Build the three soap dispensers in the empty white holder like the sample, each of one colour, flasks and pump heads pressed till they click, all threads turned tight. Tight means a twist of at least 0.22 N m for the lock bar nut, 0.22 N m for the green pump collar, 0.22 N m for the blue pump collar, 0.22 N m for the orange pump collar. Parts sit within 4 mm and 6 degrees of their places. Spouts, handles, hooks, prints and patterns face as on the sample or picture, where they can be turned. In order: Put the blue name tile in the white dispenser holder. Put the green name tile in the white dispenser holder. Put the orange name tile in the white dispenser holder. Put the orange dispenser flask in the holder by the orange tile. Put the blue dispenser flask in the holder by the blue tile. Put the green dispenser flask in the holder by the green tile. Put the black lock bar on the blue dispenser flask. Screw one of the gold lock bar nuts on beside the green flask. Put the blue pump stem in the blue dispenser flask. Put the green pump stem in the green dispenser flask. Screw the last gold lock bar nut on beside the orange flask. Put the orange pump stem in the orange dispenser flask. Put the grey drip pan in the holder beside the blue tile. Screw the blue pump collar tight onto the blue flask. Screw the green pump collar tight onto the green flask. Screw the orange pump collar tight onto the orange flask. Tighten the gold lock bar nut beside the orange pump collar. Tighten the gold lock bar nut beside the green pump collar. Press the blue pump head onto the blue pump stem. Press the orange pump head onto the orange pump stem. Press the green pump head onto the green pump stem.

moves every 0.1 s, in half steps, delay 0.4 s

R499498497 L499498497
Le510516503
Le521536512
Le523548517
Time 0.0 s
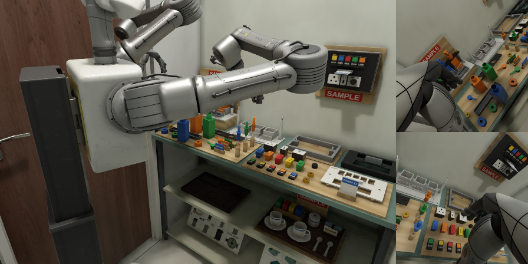C522 R545574508500600500587500550104t509490633i525612635m507613635r489613631e563526418 L444560578500600500413500450104t509510633i525388635m506387635r489387631e487487528

L493494492498500499500
L486478476495500497500e491480491
L471462457492500498500e470440472
L451450439488496500500e469444474
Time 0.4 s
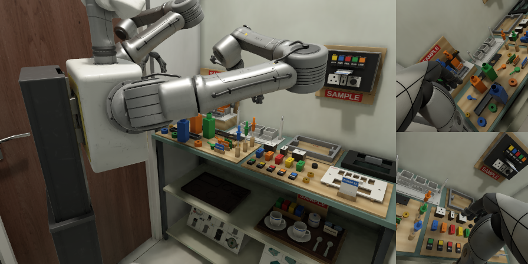C522 R545574508500600500587500550104t509490633i525612635m507613635r489613631e563525418 L444560578500600500413500450104t509510633i525388635m506387635r489387631e489490529

L435448432487490507500e481470485
L426456436487484516500
L428468444486480522500
L434476454488478525500
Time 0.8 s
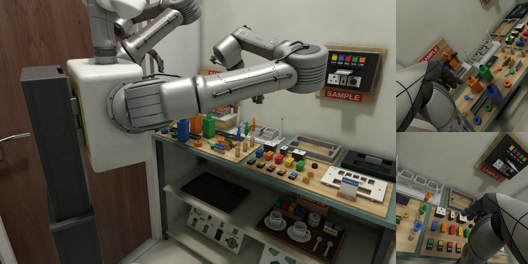C522 R545574508500600500587500550104t509490633i525612635m507613635r489613631e563525418 L440554572501600496413499450104t509510633i525388635m506387635r489387631e487486528

L442480461494476528500
R496498498 L450482466495476529500
L459486471497478530500
L464486474499480531500
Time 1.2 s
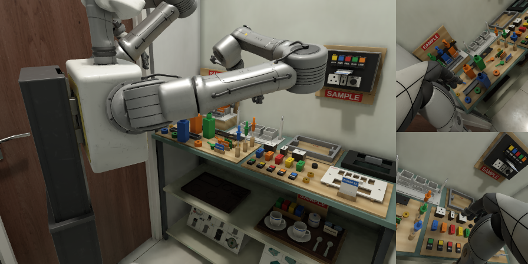C522 R545574508500600500587500550104t509490633i525612635m507613635r489613631e563526418 L425546558491599486421485440104t509510633i525388635m506387635r489387631e483481525

L470486476500480534500
L475486479500482534500
L479486479501484535500
L484488480502484533500e545586497
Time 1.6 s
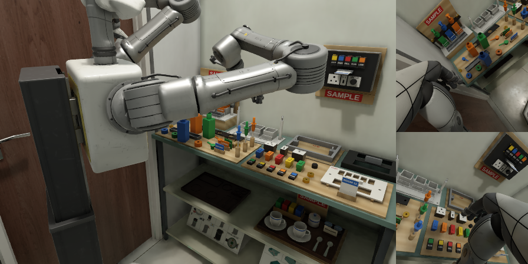C522 R545574508500600500587500550104t509490633i525612635m507613635r489613631e563526418 L415543551474595481438468428104t509510633i525388635m506387635r489387631e487485524

L489488483502486533500e543604517
L493488484502488533500e538614526
L494490485503488536500e532622525
L496492486503490536500e524622522
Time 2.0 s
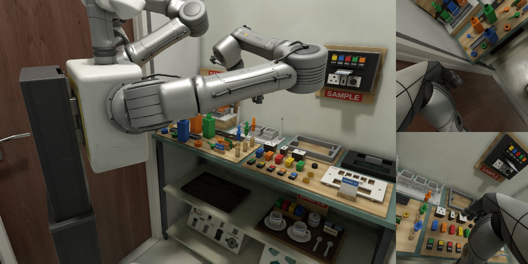C522 R545574508500600500587500550104t509490633i525612635m507613635r489613631e563526418 L409539546452585476460455420104t509510633i525388635m506387635r489387631e497502522

L501492487501492535500e514626528
L502494488501492535500e506628526
L503494490501492535500e500626521
L506496489501494535500e491626520
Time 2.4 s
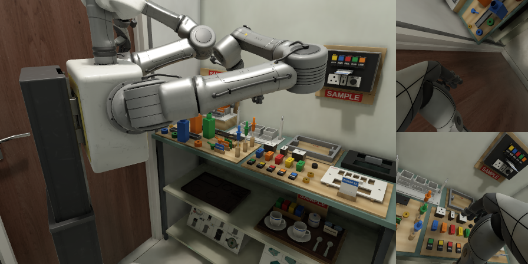C522 R545574508500600500587500550104t509490633i525612635m507613635r489613631e563526418 L407536543436572473478450417104t509510633i525388635m506387635r489387631e502519527

L508498490501496535500e481626522
L509498491500498537500e473626520
L511500492500498537500e464622516
L511502492501498535500e458622518
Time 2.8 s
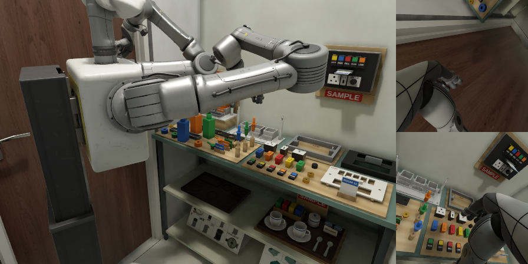C522 R545574508500600500587500550104t509490633i525612635m507613635r489613631e563525418 L408534541421553470496447415104t509510633i525388635m506387635r489387631e504544532

L512502495500500534500e451614519
L512506495499500536500e441610516
L513508493499500536500e436608513
L515510494497502535500e430600512
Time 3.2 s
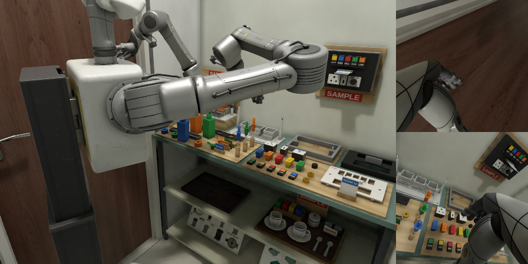C522 R545574508500600500587500550104t509490633i525612635m507613635r489613631e563526418 L410533539410530470512449415104t509510633i525388635m506387635r489387631e499570536

L515510494497504535500e424594510
L515512494497504535500e419588510
L514516496495504534500e416582511
L514518496492504535500e413574509
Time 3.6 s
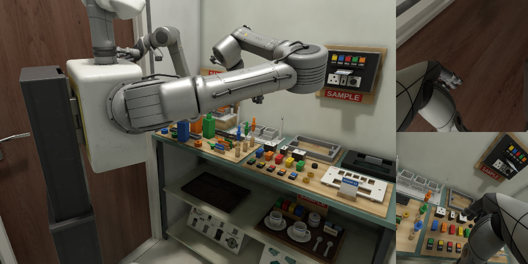C522 R545574508500600500587500550104t509490633i525612635m507613635r489613631e563526418 L414534539404501471525453415104t509510633i525388635m506387635r489387631e483599540

L513518493492506535500e409566507
L513520493493506533500e411560499
L512522495493506533500e418560480
L512524495491506534500e420560463
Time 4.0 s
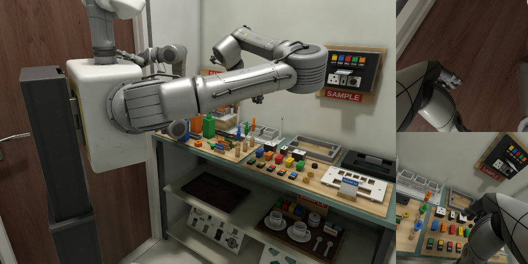C522 R545574508500600500587500550104t509490633i525612635m507613635r489613631e563526418 L417536538406477475533458416104t509510633i525388635m506387635r489387631e470612541

L511526492489508533500e419554456
L509526491489508533500
L508528490489508533500
L508530490487508532500
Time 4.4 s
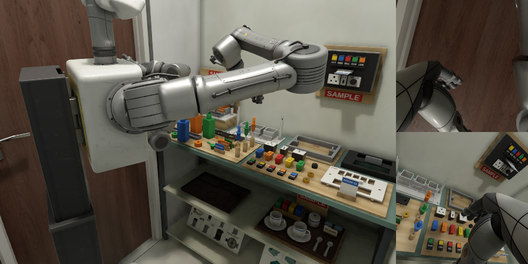C522 R545574508500600500587500550104t509490633i525612635m507613635r489613631e563526418 L421540538414452482539462416104t509510633i525388635m506387635r489387631e451626540

L507530492487508532500
L505532491485508531500e412524456
L501534489484508530500e412518456
L501534487484510530500e412514452
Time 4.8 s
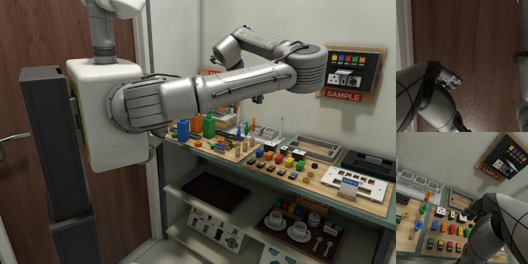C522 R545574508500600500587500550104t509490633i525612635m507613635r489613631e563526418 L424545537428431492543465417104t509510633i525388635m506387635r489387631e432638529

L501530487486508526500
L499522490488506521500
L498514492492504514500
L497506496
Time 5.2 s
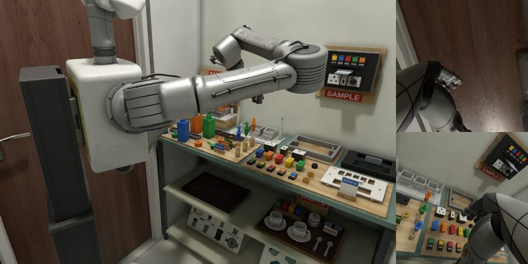C522 R545574508500600500587500550104t509490633i525612635m507613635r489613631e563526418 L426552536446416506546465418104t509510633i525388635m506387635r489387631e413643518

hold
hold
hold
hold
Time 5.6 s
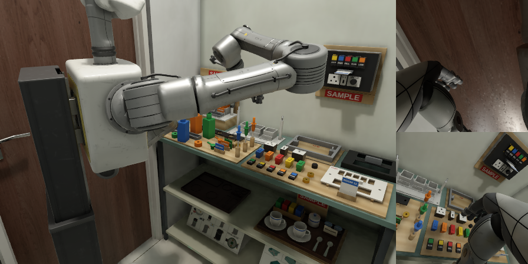C522 R545574508500600500587500550104t509490633i525612635m507613635r489613631e563526418 L427556534459410515547465419104t509510633i525388635m506387635r489387631e399644509

hold
L497498496
L497498496
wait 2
R498494499 L496494498
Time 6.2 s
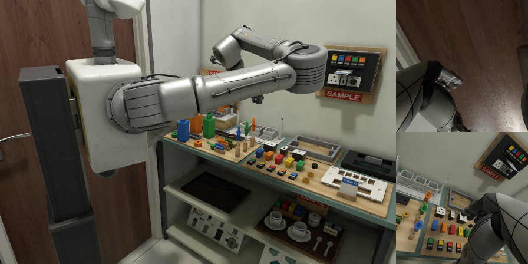C522 R545574508500600500587500550104t509490633i525612635m507613635r489613631e563526418 L427556534459410515547465419104t509510633i525388635m506387635r489387631e399644509

R498482499e500486500 L496482498e503484504
R498466499e500470500 L498466499e503466504
R497454496e500458500 L498454499e505456503
R497448496e500454500 L499448497e511458501
R498450499e500456500 L499452497e509458500
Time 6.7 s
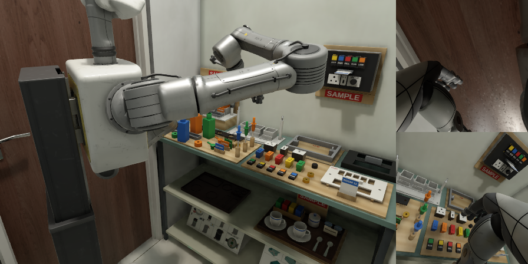C522 R545573508500600500587500550104t509490633i525612635m507613635r489613631e563524418 L426556534459410515547465419104t509510633i525388635m506387635r489387631e399643509

R498458499e500460500 L498458499e502458501
R498472499e502468501 L498470499e488458500
R498486499
hold
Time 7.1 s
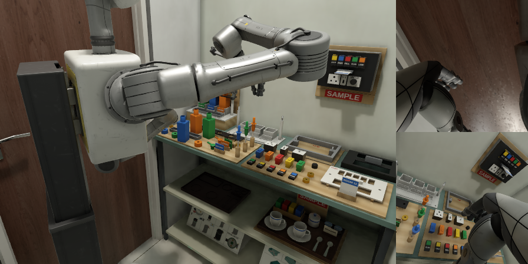C522 R545564508500600500587500550104t509490633i525612635m507613635r489613631e563517418 L426547534459410515547465419104t509510633i525388635m506387635r489387631e400636509

hold
hold
hold
hold
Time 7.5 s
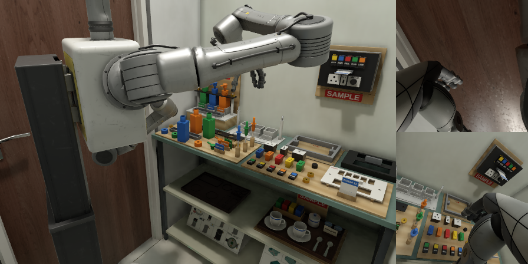C522 R545558508500600500587500550104t509490633i525612635m507613635r489613631e563510418 L426541534459410515547465419104t509510633i525388635m506387635r489387631e398628509

B500499505
B500497514
B500495523
B500493531
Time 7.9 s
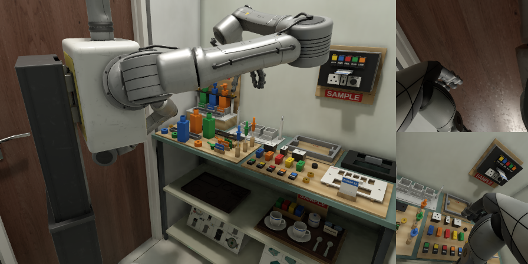C522 R545558508500600500587500550104t509490633i525612635m507613635r489613631e563510418 L427541534459410515547465419104t509510633i525388635m506387635r489387631e399629509

B500492540
B500490548
B501489555
B501487561
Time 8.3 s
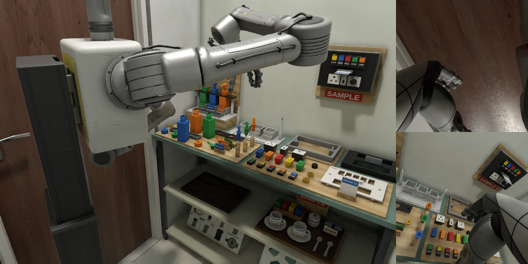C522 R542558513500600500584500554104t509490633i525612635m507613635r489613631e565510422 L423541533458410513551465421104t509510633i525388635m506387635r489387631e397629507

B501486567
B501485572
B501484577
B501484579
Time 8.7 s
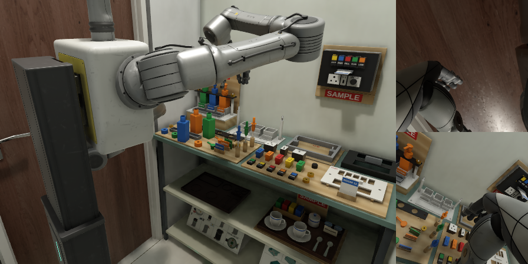C522 R530558529500600500573500568104t509490633i525612635m507613635r489613631e569510445 L409541527456410505564465432104t509510633i525388635m506387635r489387631e388629496

B501483581
B501483582
B501483582
B501483581
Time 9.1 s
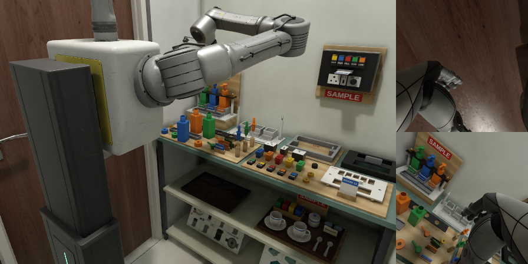C522 R514558543500600500559500581104t509490633i525612635m507613635r489613631e568510465 L396541518456410497576465445104t509510633i525388635m506387635r489387631e381629486

B501484578
B501485575
B501485571
B501486567
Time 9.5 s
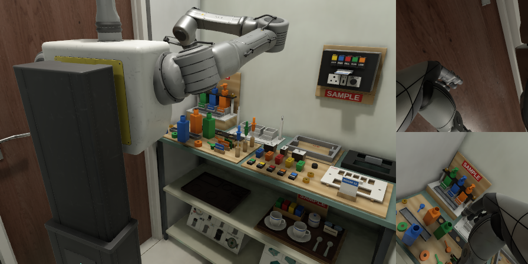C522 R490558557500600500537500593104t509490633i525612635m507613635r489613631e562510494 L381541503458410486587465466104t509510633i525388635m506387635r489387631e376629469

B501487561
B500489553
B500490546
B500492538
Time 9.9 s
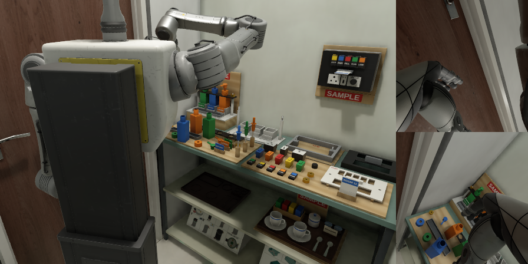C522 R466558564500600500515500599104t509490633i525612635m507613635r489613631e550510519 L372541487463410477593465486104t509510633i525388635m506387635r489387631e374629452

B500494531
B500496522
B500498512
hold
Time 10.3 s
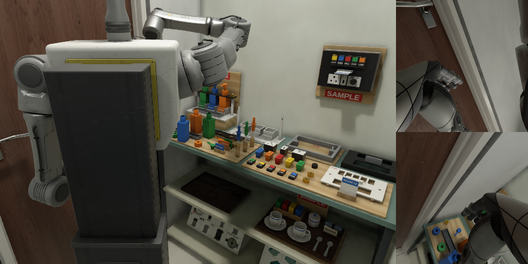C522 R449558565500600500500500600104t509490633i525612635m507613635r489613631e538510535 L368541475467410471594465501104t509510633i525388635m506387635r489387631e376629440

hold
hold
hold
R498500495498500504500
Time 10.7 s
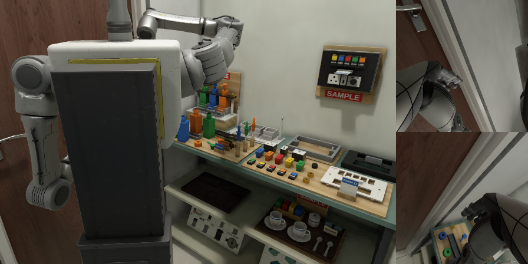C522 R443558565500600500494500600104t509490633i525612635m507613635r489613631e532510541 L367541471468410470593465506104t509510633i525388635m506387635r489387631e377629434

R490506490495500509500
R482510483490500515500e502512501
R473514474483500523500e507512499
R466514466479502530500e514518499
R459512459474504538500e519530499
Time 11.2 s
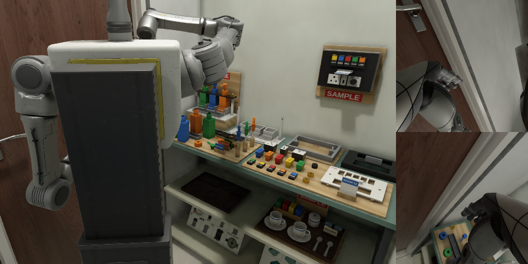C522 R443558565499600499494501600104t509490633i525612635m507613635r489613631e532510541 L367541471468410470593465506104t509510633i525388635m506387635r489387631e377629434

R453506453469506544500e522536498
R448498446460510551500e520540497
R443486441452514558500e528544495
R442470443445518563500e529550493
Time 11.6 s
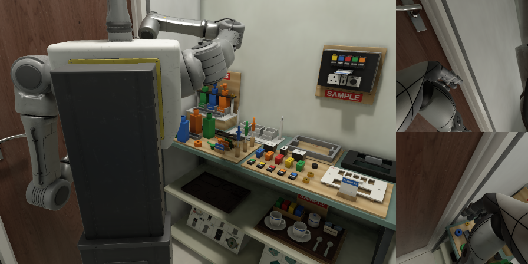C522 R435561558480597486494513599104t509490633i525612635m507613635r489613631e534515541 L367541471468410470593465506104t509510633i525388635m506387635r489387631e377629435

R446452450438522566500e533554491
R452434462429528571500e534554489
R462416482421534573500e538558484
R478404506413538575500e537564482 Le499498502
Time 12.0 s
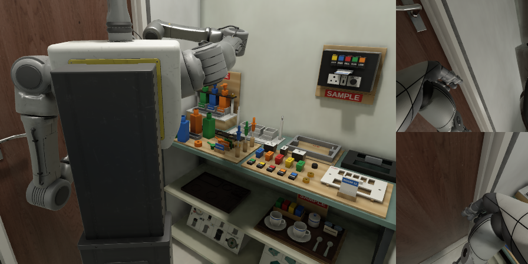C522 R422559546444574462492541591104t509490633i525612635m507613635r489613631e539523541 L367541471468410470593465506104t509510633i525388635m506387635r489387631e377629434

R498396533407542577500e535566478
R522396564403546577500e537566475
R547408597397550580500e537572470
R575432626392552580500e536570467
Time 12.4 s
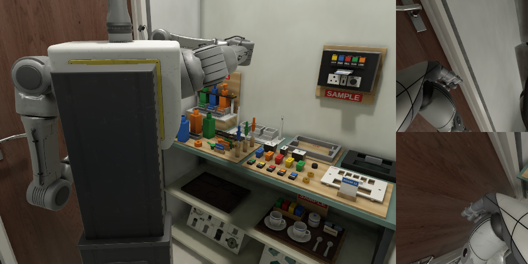C522 R412545539414521453481573566104t509490633i525612635m507613635r489613631e544531539 L367541471468410470593465506104t509510633i525388635m506387635r489387631e377630435

R604464646392554580500
R632504659391560582500
R654544656391562582500
R676580640388564587500
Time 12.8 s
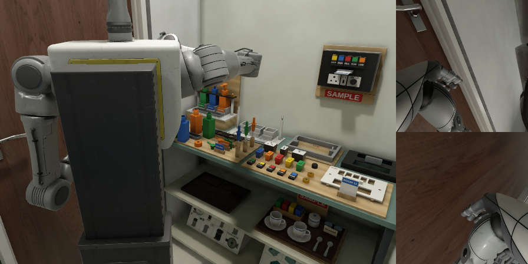C522 R415520554414449496449584517104t509490633i525612635m507613635r489613631e552543534 L367541471468410470594465506104t509510633i525388635m506387635r489387631e377629435

R689590609390560597500e539548451
R680582572397556603500e540524456
R666574546407556606500e534512464
R653578525417558605500e530508466
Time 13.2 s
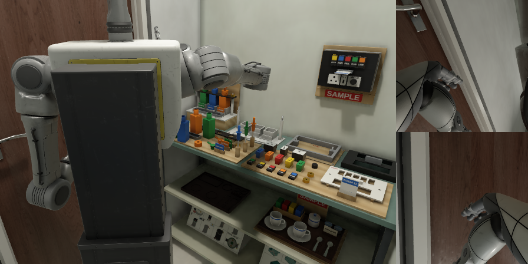C522 R443519591465442573410544492104t509490633i525612635m506613635r489613631e561555526 L367541471468410470594465506104t509510633i525388635m506387635r489387631e377629435

R640582506426562601500e529504468
R624582486435564592500e527500472
R611580472443566583500e523498474
R598574458451568573500e523496474
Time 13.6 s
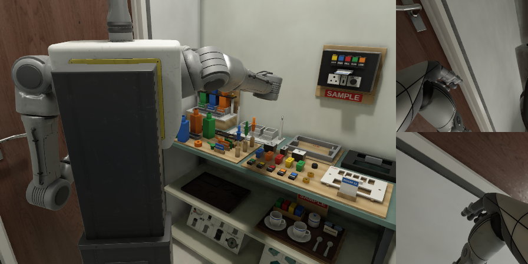C522 R484540611522511597406475524104t509490633i525612635m507613635r489613631e570561516 L367541471468410470594465506104t509510633i525388635m506387635r489387631e377629435

R584564451455566564500e520496477
R573556446461564554500e518496480
R560548444466560545500e513494484
R551540444471556536500e513494484
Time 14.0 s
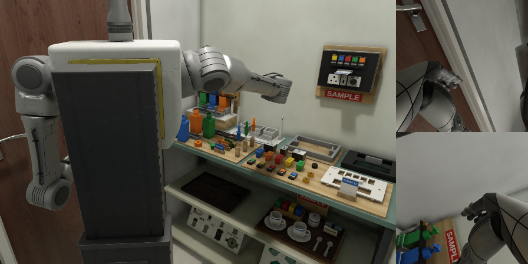C522 R512561609528573562459451577104t509490633i525612635m506613635r489613631e577561509 L367541471468410470594465506104t509510633i525388635m506387635r489387631e377629435

R545532447476550528500e513494484
R538524452479544521500e511494488
R529516459482536515500e506494494
R521514466484528512500e505496496
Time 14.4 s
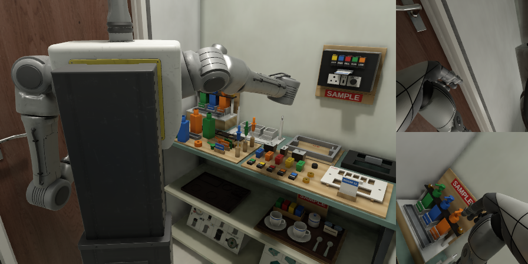C522 R529576595510597523523475594104t509490633i525612635m506613635r489613631e582560502 L367540471468410470594465506104t509510633i525388635m506387635r489387631e377629435

R514508474489522508500e505496496
R508504482494514503500
R503500490497506501500
hold
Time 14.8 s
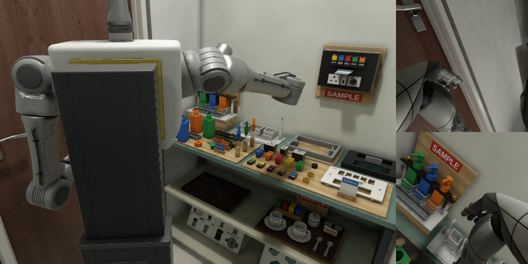C522 R537582585499600508553494585104t509490633i525612635m506613635r489613631e585559499 L367540471468410470594465506104t509510633i525388635m506387635r489387631e377629435

R499496497
hold
hold
hold
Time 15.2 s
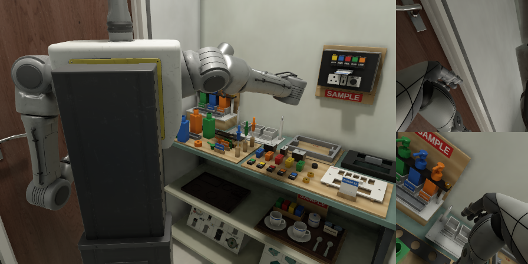C522 R539584582496600504560499580104t509490633i525612635m506613635r489613631e585559498 L367541471468410470594465506104t509510633i525388635m506387635r489387631e377629435

hold
R495496497
hold
R496496495
R497496496
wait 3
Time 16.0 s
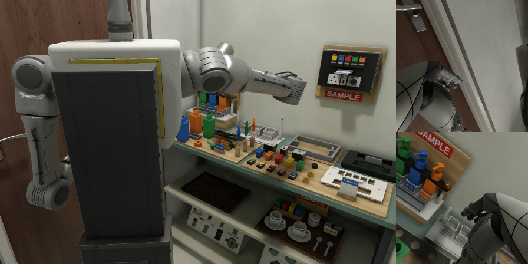C522 R539583582497600504560499580104t509490633i525612635m506613635r489613631e585559499 L367541471468410470594465506104t509510633i525388635m506387635r489387631e377629435

Rr499483501
Rr499454491
Ri501500500r500434460
Rr501450443
Rr502477452
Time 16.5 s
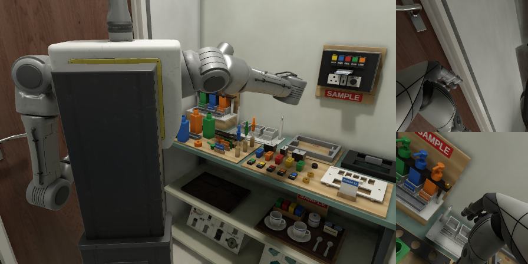C522 R538583582497600504560499580104t509490633i525612635m506613635r489613631e585559499 L367541471468410470594465506104t509510633i525388635m506387635r489387631e377629435

hold
Rr501500493
Rt500503501i500498501m500499500
R496492491t501506501i500495501m500495500
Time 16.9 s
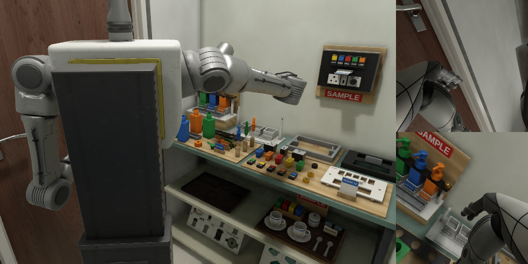C522 R538583582497600504560499580104t509490633i526612635m506613635r489543579e585559499 L367541471468410470594465506104t509510633i525388635m506387635r489387631e377629435

R493484484500502500500t501509501i500492501m500492500
R490490476t502510500i500491500m500490500e506486497
R487506470t502509499m500489500e516474488
R487518465498500499500t501509500m500489500e511486488
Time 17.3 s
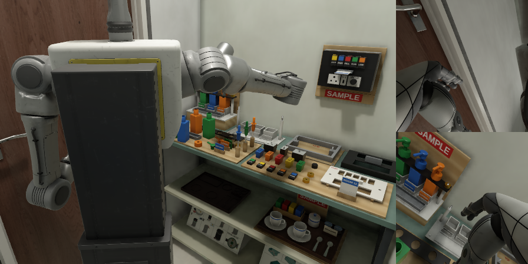C522 R538583582497600504560499580104t509491633i526611635m506612635r490543572e585559499 L367541471468410470594465506104t509510633i525388635m506387635r489387631e377629435

R489520466t501509500i500498498m500489500e503504490
R487524470t502510500i500494499m500489500e501512489
R487526470t502510500i500491500m500489500
R487524470498500499500t502510500i500490500m500489500
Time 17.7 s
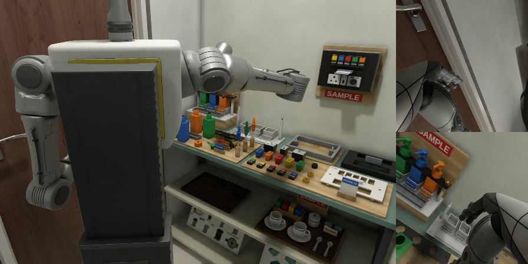C522 R537583577497600504561499580080t511504634i526599636m506600635r490543572e587556497 L367541471468410470594465506104t509510633i525388635m506387635r489387631e377629435

R488524468t502510500i500489500m500489500
R487524470t501509500i500489500m500489500
R489526471500502500500t501509500i500489500m500489500
R489526471t501508500i500489500m500489500
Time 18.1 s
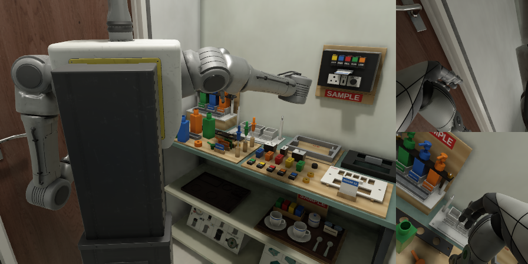C522 R534589570497600503561499580058t513515634i526593636m506586635r490543572e588557494 L367541471468410470594465506104t509510633i525388635m506387635r489387631e377628434

R487524470498502499500t501509500i500489500m500495500
R487524470t501509500i500489500m500495500
R489524471t500501499i500498499m500497499
R489526471t501517494i499491497m500488496r500500497
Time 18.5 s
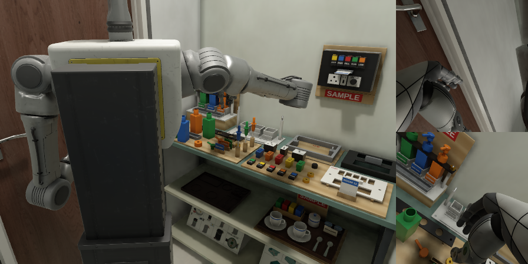C522 R532594564498600503561499579033t515526634i526579636m506572635r490543572e589561491 L367541471468410470594465506104t509510633i525388635m506387635r489387631e377628434

R489528471498500499500t500500501i500498500m500498500r500500499
R490528472
R489528474t499495503i501500502
R488528473t501513495i499494498m500494497r499500500
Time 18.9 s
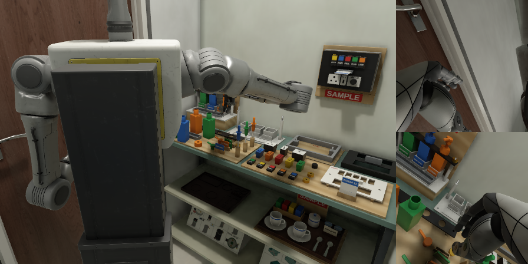C522 R530600558498600502562500579017t516534634i526569635m506566635r490543572e588565489 L367541471468410470594465506104t509510633i525388635m506387635r489387631e377628435

R489530474t500501500i500498500m500501500r500500501e496514491
R490530476498502499500t500499500e497514494
R492530477m500504502
R491532479
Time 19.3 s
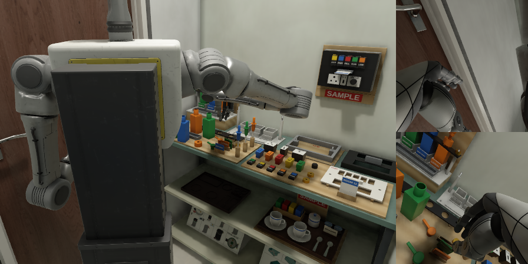C522 R528608552498600501562500579009t517538634i526564635m506563635r490543571e588570485 L367541471468410470594465506104t509510633i525388635m506387635r489387631e377628435

R490534481
R492534482
R494534483499500497500
R494536485
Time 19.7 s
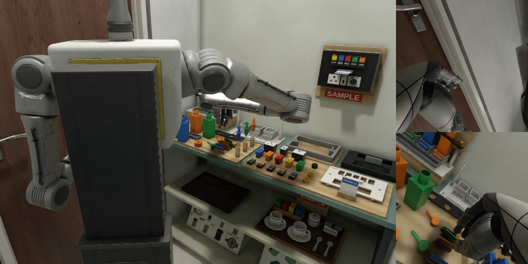C522 R527614548499600501562500578010t516538634i526564635m506564635r490543572e588572483 L367541471468410470594465506104t509510633i525388635m506387635r489387631e377629435

R495536488
R497532494500502500500
R497526494e496508498
R497516496
